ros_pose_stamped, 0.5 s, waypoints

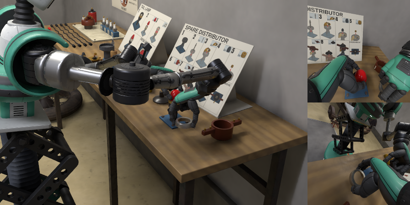R 474 -327 60, 1 -1 -100, -59 80 -1, 51, tips 15 13 124, 24 79 125, 6 80 125, -10 43 55, -22 42 51. L 507 -210 110, 13 -70 -71, -98 -19 0, 23, tips 15 -20 125, 14 -71 126, 6 -45 63, -10 -43 56, -22 -42 51. Base. Camera -123 -1239 646, 42 80 -43, 89 -46 1
right_pose: {position: {x: 0.4740, y: -0.3272, z: 0.0604}, orientation: {x: -0.313, y: 0.950, z: -0.005, w: 0.002}}
right_gripper: {position: 0.0511}
right_thumb: {thumb_x: 0.0148, thumb_y: 0.0131, thumb_z: 0.1244}
right_index: {index_x: 0.0236, index_y: 0.0787, index_z: 0.1252}
right_middle: {middle_x: 0.0064, middle_y: 0.0797, middle_z: 0.1252}
right_ring: {ring_x: -0.0103, ring_y: 0.0426, ring_z: 0.0555}
right_little: {little_x: -0.0222, little_y: 0.0422, little_z: 0.0508}
left_pose: {position: {x: 0.5075, y: -0.2104, z: 0.1104}, orientation: {x: 0.711, y: -0.590, z: 0.295, w: 0.244}}
left_gripper: {position: 0.0228}
left_thumb: {thumb_x: 0.0152, thumb_y: -0.0199, thumb_z: 0.1245}
left_index: {index_x: 0.0144, index_y: -0.0709, index_z: 0.1256}
left_middle: {middle_x: 0.0063, middle_y: -0.0446, middle_z: 0.0626}
left_ring: {ring_x: -0.0101, ring_y: -0.0432, ring_z: 0.0558}
left_little: {little_x: -0.0218, little_y: -0.0416, little_z: 0.0508}
base: {forward: 0.0000, left: 0.0000, turn_left: 0.000}

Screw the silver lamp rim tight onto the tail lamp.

right_pose: {position: {x: 0.4744, y: -0.3272, z: 0.0604}, orientation: {x: -0.313, y: 0.950, z: -0.005, w: 0.002}}
right_gripper: {position: 0.0363}
right_thumb: {thumb_x: 0.0188, thumb_y: 0.0521, thumb_z: 0.1133}
right_index: {index_x: 0.0216, index_y: 0.0589, index_z: 0.1212}
right_middle: {middle_x: 0.0060, middle_y: 0.0594, middle_z: 0.1189}
right_ring: {ring_x: -0.0104, ring_y: 0.0429, ring_z: 0.0551}
right_little: {little_x: -0.0218, little_y: 0.0422, little_z: 0.0508}
left_pose: {position: {x: 0.5074, y: -0.2108, z: 0.1105}, orientation: {x: 0.711, y: -0.590, z: 0.294, w: 0.244}}
left_gripper: {position: 0.0315}
left_thumb: {thumb_x: 0.0146, thumb_y: -0.0146, thumb_z: 0.1246}
left_index: {index_x: 0.0154, index_y: -0.0783, index_z: 0.1257}
left_middle: {middle_x: 0.0063, middle_y: -0.0436, middle_z: 0.0720}
left_ring: {ring_x: -0.0100, ring_y: -0.0407, ring_z: 0.0640}
left_little: {little_x: -0.0210, little_y: -0.0397, little_z: 0.0576}
base: {forward: 0.0002, left: 0.0000, turn_left: 0.000}
